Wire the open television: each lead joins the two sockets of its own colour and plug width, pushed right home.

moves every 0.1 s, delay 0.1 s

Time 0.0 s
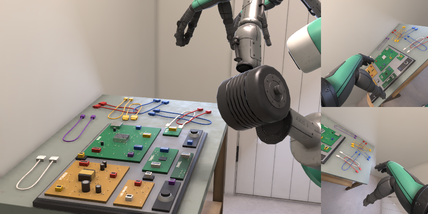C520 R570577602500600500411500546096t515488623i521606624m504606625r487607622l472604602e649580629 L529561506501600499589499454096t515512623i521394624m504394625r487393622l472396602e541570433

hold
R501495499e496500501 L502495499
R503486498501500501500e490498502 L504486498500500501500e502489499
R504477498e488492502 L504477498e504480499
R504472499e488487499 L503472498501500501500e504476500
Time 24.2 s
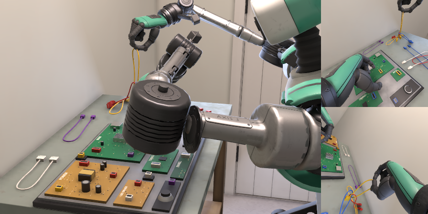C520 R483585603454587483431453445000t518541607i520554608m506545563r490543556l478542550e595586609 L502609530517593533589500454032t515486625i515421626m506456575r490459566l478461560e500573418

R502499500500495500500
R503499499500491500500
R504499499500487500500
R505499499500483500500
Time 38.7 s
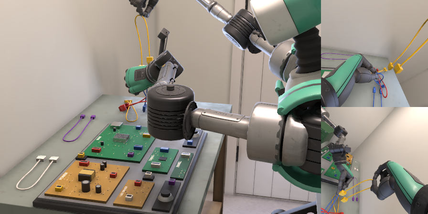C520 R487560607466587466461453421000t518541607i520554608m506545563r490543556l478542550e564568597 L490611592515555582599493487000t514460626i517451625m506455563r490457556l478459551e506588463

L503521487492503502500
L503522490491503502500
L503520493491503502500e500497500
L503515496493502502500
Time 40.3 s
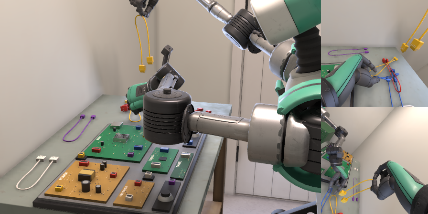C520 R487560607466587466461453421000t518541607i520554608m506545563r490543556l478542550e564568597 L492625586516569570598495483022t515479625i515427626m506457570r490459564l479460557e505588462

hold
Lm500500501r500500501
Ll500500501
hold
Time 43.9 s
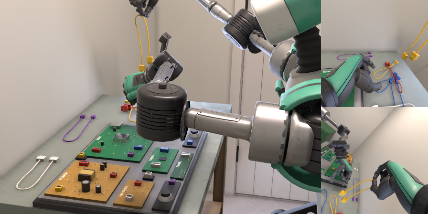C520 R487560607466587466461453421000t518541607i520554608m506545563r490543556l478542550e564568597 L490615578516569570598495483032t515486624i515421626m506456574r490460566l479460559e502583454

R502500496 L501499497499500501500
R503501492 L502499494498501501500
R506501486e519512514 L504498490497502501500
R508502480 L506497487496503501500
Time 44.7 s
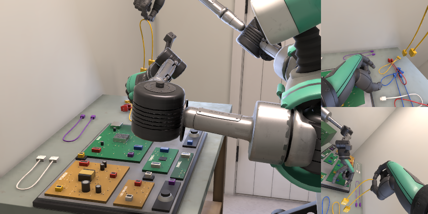C520 R492563593466588466460454421000t518541607i520554608m506545563r490543556l478542550e580579606 L494614568517576562597497477032t515486624i515421626m506456574r490460566l479460559e500580446

R520510451499499500500 L512495467490507504500e498483477
R520512449499499500500 L513495465490507504500
R519514450 L513496466490506504500
R517513454499499500500 L511496468491506504500
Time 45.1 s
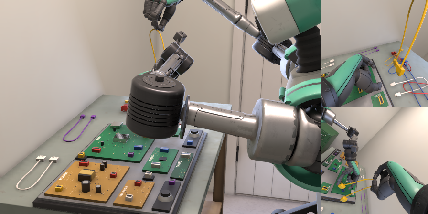C520 R501568572466588466462454420000t518541607i520554608m506545563r490543556l478542550e593583609 L499612553518585550595499468032t515486624i515421626m506456574r490460566l479460559e499574435

R515512460 L510496472492506504500
R513512466500499500500 L509497476492505503500
R511511473500499500500 L508498481494504502500e502491488
R509510479 L506498485495503502500
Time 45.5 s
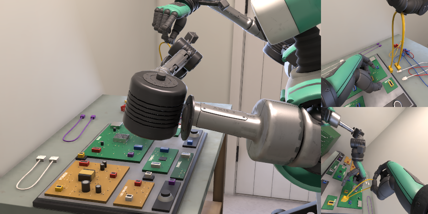C520 R507573555466588466462454419000t518541607i520554608m506545563r490543556l478542550e600584609 L503611542516591538592500461032t515486624i515421626m506456574r490460566l479460559e500570428

R506507485 L504498489497502502500
R504504491 L503499493498502501500
R502502495
L500499499499500500500
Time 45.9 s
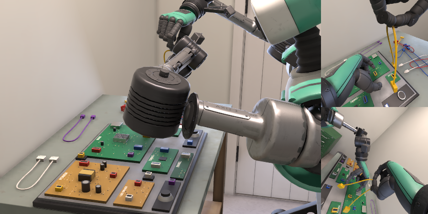C520 R509576550467588465462454420000t518541607i520554608m506545563r490543556l478542550e602584609 L504611537515593534591500458032t515486624i515421626m506456574r490460566l479460559e500569426

hold
hold
R500499500
hold
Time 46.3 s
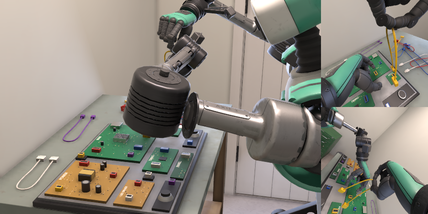C520 R509576550467588465463454420000t518541607i520554608m506545563r490543556l478542550e602584609 L504611537515593534591500458032t515486624i515421626m506456574r490460566l479460559e500569426

hold
hold
hold
hold
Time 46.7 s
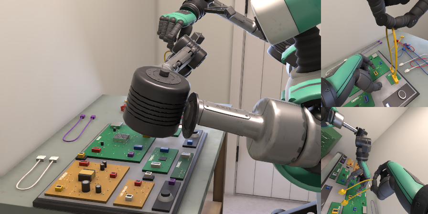C520 R509576550467588465463454420000t518541607i520554608m506545563r490543556l478542550e602584609 L504611537515593534591500458032t515486624i515421626m506456574r490460566l479460559e500569426

hold
hold
hold
hold
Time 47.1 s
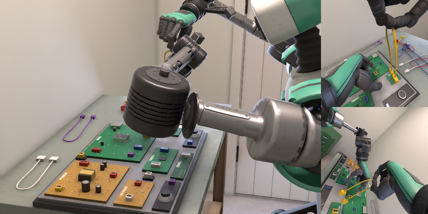C520 R509576550467588465463454420000t518541607i520554608m506545563r490543556l478542550e602584609 L504611537515593534591500458032t515486624i515421626m506456574r490460566l479460559e500569426

hold
hold
hold
L507508514500501498500t500498500i500503500
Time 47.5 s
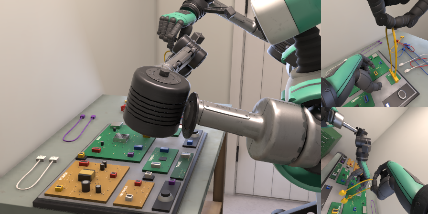C520 R509576550467588465463454420000t518541607i520554608m506545563r490543556l478542550e602584609 L504611537515593534591500458032t515486624i515421626m506456574r490460566l479460559e500569426

Rt501509495i501492495 L514515528500501496500t500495500i500505500
L515515530500501495500i500506500
L511508523501501495500t500495500i500506500e501503521
L506503512t500496500i500506500
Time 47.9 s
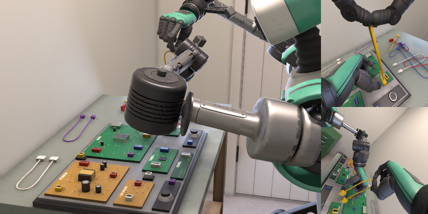C520 R509576550467588465462454420000t517541607i519554608m506545563r490543556l478542550e601585609 L509616547521592533590495457026t515482624i515426626m506456574r490460566l479460559e500572437

Lt500496500i500507500
Lt500496500i500507500
Lt500496500i500507500
Lt500495500i501507500
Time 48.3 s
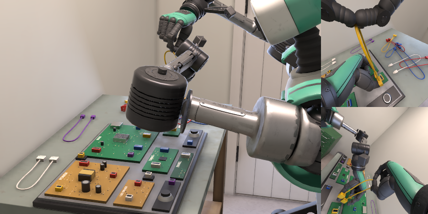C520 R509576550467588465463454420000t517541607i519554608m506545563r490543556l478542550e601585609 L510616549523591534590494457017t515477625i515433626m506456574r490460566l479460559e500572438

Lt500495500i501507500
Lt500495500i501507500
R500500500 Lt500495500i501507500
R500503499 L501502499500496501500t500497499i500504499
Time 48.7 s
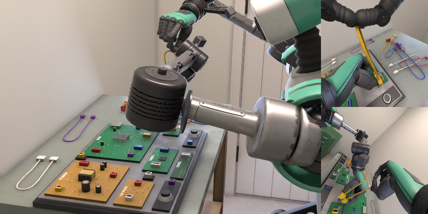C520 R509576550467588465463454420000t517541607i519554608m506545563r490543556l478542550e601585609 L510616549523591534590494457009t515473625i516440626m506456574r490460566l479460559e500572438

R501507499 L502506498499492502500t501492498i501508497m500500499r500500499l500500499
R501511498 L503510497499488503500t501486496i502513494m500500497r500500497l500500497
R501513497 L502512497500485504500t501484495i502514494
R501512497 L502510497500487504500t501484496i502515495m500500497r500500497
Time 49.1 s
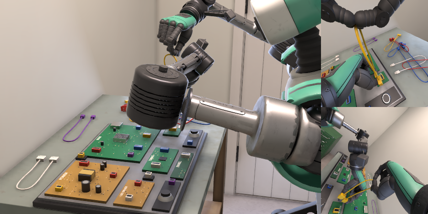C520 R509580549467588465463454420000t517541607i519554608m506545563r490543556l478542550e603585609 L510619548515592536595496469008t515472624i516442625m506456572r490460564l479460558e501571442

R500509498 L502507498499490503500m500500497r500500497l501500498
R500504499 L501503499m500500497l501499498
L500501500500498501500t502485496m500500497r500500497l501499498
Li503515494m500500497r500500497l500500498
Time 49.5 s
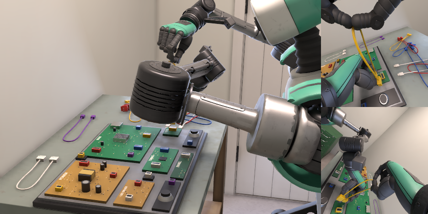C520 R509583548467588465463454420000t517541607i519554608m506545563r490543556l478542550e604585609 L511622548507593537598500481007t515472624i516442626m506456569r490460561l479460555e501571445

hold
R501500501 Lm500500497r500499497l500500498
R501501505 L501501504
R502502509 L502503509501500500500m500500497l500499498
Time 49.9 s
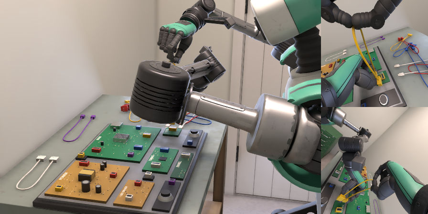C520 R510583549467588465463454420000t517541607i519554608m506545563r490543556l478542550e605585609 L510622548507593537598500481008t515472624i517442626m506456566r491459558l479460553e502571446

R502502511 L503505512502500500500
R502503510 L502505511m500499498r499499499e502501509
R501505506 L501506506e502499506
R501507502 L501507502
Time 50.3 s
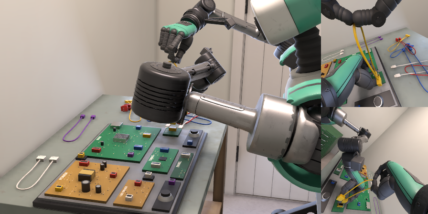C520 R510584553467587465463454420000t517541607i519554608m506545563r490543556l478542550e607586609 L511625552507592538598500482008t515472624i517442626m506455563r490459557l479459551e502572449

R500506500 L500507500r500498499l500499500
R500505500 L500507499
R500503500
L500503499
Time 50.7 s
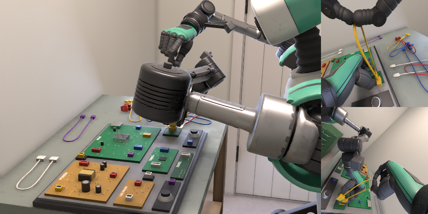C520 R510587553467588465463454420000t517541607i519554608m506545563r490543556l478542550e608585609 L511627552507592539598501481008t515472624i517442626m506455563r490457556l478458551e502573449

L500503499500500499500
hold
Lt502481494i502517493
L500504499t503472489i504526488m500500501
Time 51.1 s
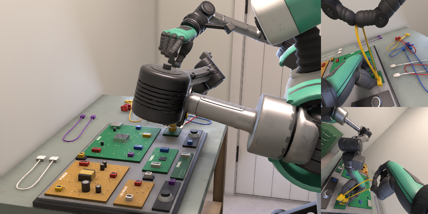C520 R510587553467588465463454420000t517541607i519554608m506545563r490543556l478542550e608586609 L511627552507592539598500481008t516472625i517442625m506455563r490457556l478458551e502573449

L500507499t503469488i505528487
L500509498
L500509498i506529486m500500499
L500509498t501471489
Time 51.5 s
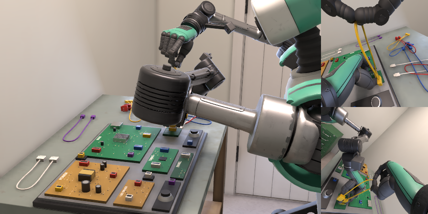C520 R510587553466588465463454420000t517541607i519554608m506545563r490543556l478542550e608585609 L511628552507591540598500481007t518470624i516442626m507455563r490457556l478458551e502573449

hold
hold
hold
L501504499t499485495i503516494
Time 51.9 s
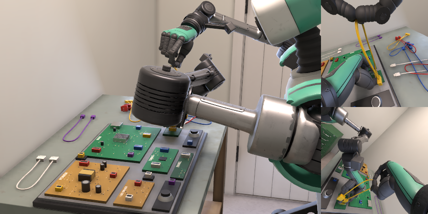C520 R510587553467588465463454420000t517541607i519554608m506545563r490543556l478542550e608586609 L511628552507591540598500481007t518470624i516442626m507455562r490457556l478458551e502574449

L501501500t499500500i500501500
L501501500t500501500i500499500
L501500500t500501500i499499500
L501494499499501500500t500501500i499498500
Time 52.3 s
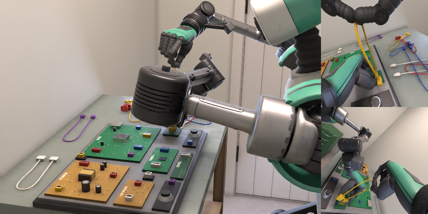C520 R510587553467588465463454420000t517541607i519554608m506545563r490543556l478542550e608586609 L511628552508592539598500482010t518472624i516440626m507455562r490457556l478458551e502574449

L501487498499503501500t500502500i499498500
L500484497498504501500t499506500i500492499m500501504r500502503l501502502
L500485497498504500500t498504500r500501503l500501503
L500491498t498501500i500495499m500501508r500502506l501502505
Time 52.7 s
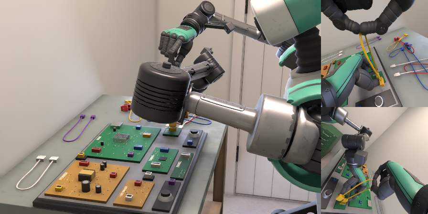C520 R510587553467588465463454420000t517541607i519554608m506545563r490543556l478542550e608586609 L511622551509593536597500477017t517477624i515433625m507456565r490458558l478459553e502571447

Lt498498500m500500505r500501503l500501503
hold
Lm500500502r500502503l500500502
Lm500500502
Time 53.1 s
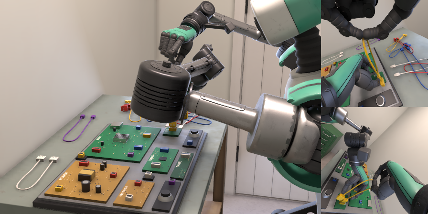C520 R510587553467588465463454420000t517541607i519554608m506545563r490543556l478542550e608586609 L511622551509593536597500476016t515475624i515432625m507456570r490459562l478460556e502571447

Lr500501503
Lm500500502r500500502l500500502
L500500501m499500502
Lr500499501e501496500
Lm500500502r500499501
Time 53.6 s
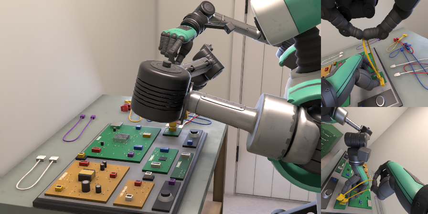C520 R510587553467588465463454420000t517541607i519554608m506545563r490543556l478542550e608585609 L511622551509593536597500476016t515475624i515432625m506456573r490461565l478460559e502570447

Lm500500501l501501501
hold
Lt500499500
L500500501t500495500i500504500
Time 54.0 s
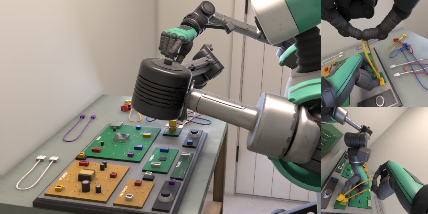C520 R510587553467588465463454420000t517541607i519554608m506545563r490543556l478542550e608585609 L511622551509593536597500476015t515475624i515432625m506457574r490460566l479461560e502570447

L501499503
L501499504t500495500
Lt500496500i500504500
Lt500496500i500504500
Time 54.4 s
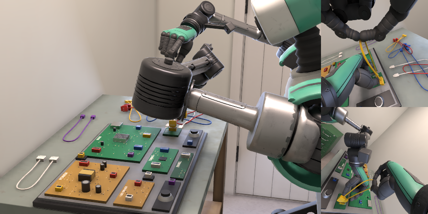C520 R510587553467588465463454420000t517541607i519554608m506545563r490543556l478542550e608585609 L512621552509593536597500476008t515469624i515435625m506457574r490460566l479461560e502570448

Lt499496500i500504500
Lt499496500i500504500
Lt499496500i500504500
L500503499t500496500i500504500
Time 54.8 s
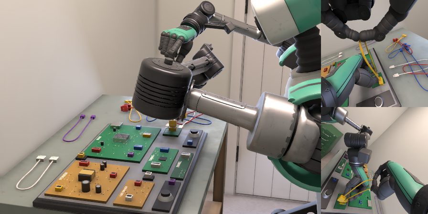C520 R510587553467588465463454420000t517541607i519554608m506545563r490543556l478542550e608585609 L512621552509593536597500476001t515464624i516440625m506457574r490460566l479461560e502570448

L500507498t500496500i500505500
L500509498t500495500i500505500
L499511497t500501500i501505500
L499516497t499498499
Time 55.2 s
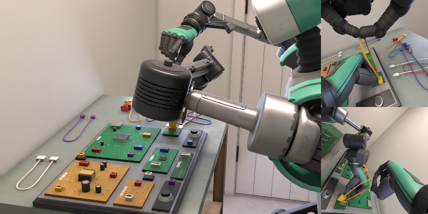C520 R511587553466588465463454420000t517541607i519554608m506545563r490543556l478542550e608585609 L512623552509592537597500476000t517461625i516444626m506457574r490460566l479461560e502571448

L499520498t500484494i503516494m500500498r500500498l500499498
L500519498t501472488i505526487m500500497r500500497l500500497
Lt502465483i506533481m500500497l501500497
Lm500500497r500500497l501500497
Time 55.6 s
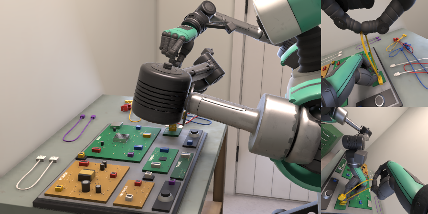C520 R511587553466588465463454420000t517541607i519554608m506545563r490543556l478542550e608585609 L512624551508592538597501476000t518462625i517446626m506457571r490460563l479461557e502572447

Lm500500497r500500497
Lm500500497
L500516500t500473487i504526486m500500499
L500513500t498496496i500503496m500500503r500500502l500500502
L500509500t497518500i498481500m500500505r500501503l500500503
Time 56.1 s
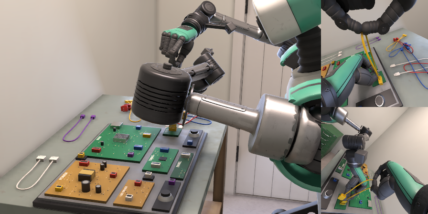C520 R511587553466588465463454420000t517541607i519554608m506545563r490543556l478542550e608585609 L512624551508592538597501476000t518462624i517445626m506457569r491460561l479461555e502572447

L501505500t497524500i498475500m500500505r500500502l500500504
L500499498t496528500i497472500m500500502r500500502l500500502
R500499499 L500493496t497523500i499484500m500500501r500500502l500500502e501493497
R500499497 L499488490500501500500t499506500i500496500m500500501
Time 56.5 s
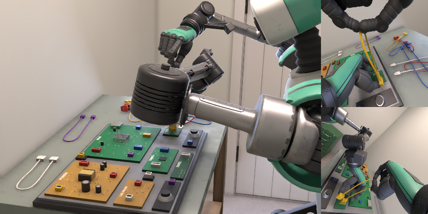C520 R510587553467588465463454420000t517541607i519554608m506545563r490543556l478542550e608585609 L511623550509593536597500476035t515488624i515418625m506457574r491460564l479461559e502571446

R499500494 L498489484500502500500t500498501i500502501r499500502
R498502490 L497490477500504500500i500503500
R496502486 L497489472500506500500
R495502484 L498489472500508500500r500499500e498497465
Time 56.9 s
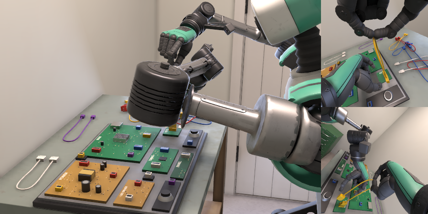C520 R509588550467588465463454420000t517541607i519554608m506545563r490543556l478542550e606586609 L510619541511593536596500471033t515486625i515421625m506457574r490460566l479461560e500570436

R496502484 L500491475500508500500e500496468
R497501488e494498501 L500493481500506500500
R498500492 L500495488499504500500
R499500495 L500497494
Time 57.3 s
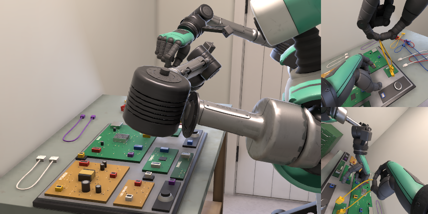C520 R508588544467588465463454420000t517541607i519554608m506545563r490543556l478542550e603585609 L510615533514593535593500462032t515486625i515421625m506457574r490460566l479461560e501568425

L501500498500501500500
hold
hold
hold
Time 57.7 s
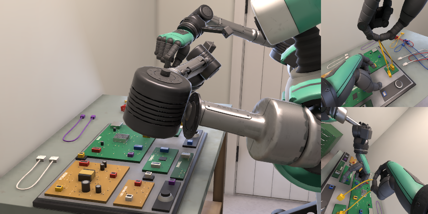C520 R507588544467588465462454420000t517541607i519554608m506545563r490543556l478542550e603586609 L511615532514593535592500461032t515486625i515421625m506457574r490460566l479461560e501568424

L500500500
hold
hold
hold
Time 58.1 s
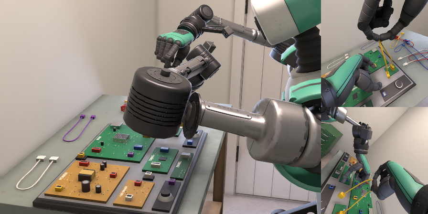C520 R507588544467588465463454420000t517541607i519554608m506545563r490543556l478542550e603586609 L511615532514593535592500461032t515486625i515421625m506457574r490460566l479461560e501569424

hold
hold
hold
hold
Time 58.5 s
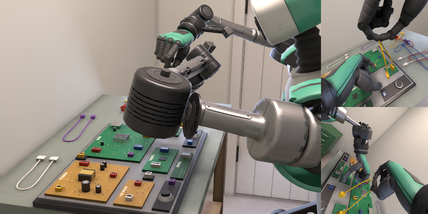C520 R508588544467588465462454420000t517541607i519554608m506545563r490543556l478542550e603586609 L511615532514593535592500461032t515486625i515421625m506457574r490460566l479461560e501569424

L504508507499504496500t500495500i500505500
L507516514499508493500
L509515518499510492500i500505500
L510508518500509493500t500495500i500505500
